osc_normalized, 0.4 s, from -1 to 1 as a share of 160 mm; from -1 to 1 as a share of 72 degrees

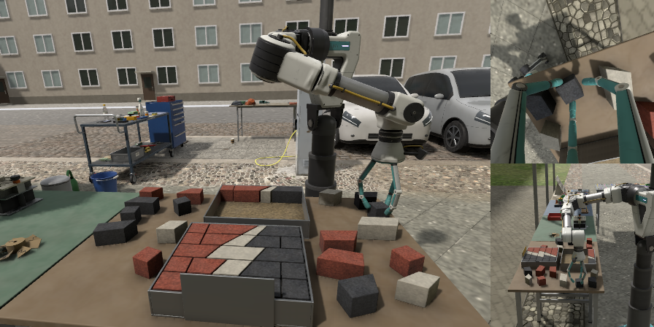R 435 -66 42, 0 0 -100, 31 -95 0, 50, tips 0 -30 200, 26 15 200, -29 18 200. Base. Camera 1026 -657 404, -92 26 -28, 28 96 -2

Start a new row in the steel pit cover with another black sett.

[-0.001, -0.002, 0.001, 0.000, 0.000, 0.000, 0.50, 0.000, -0.029, -0.005, -0.041, -0.023, 0.000, 0.000, 0.000, 0.000, 0.000, 0.000, 0.000]
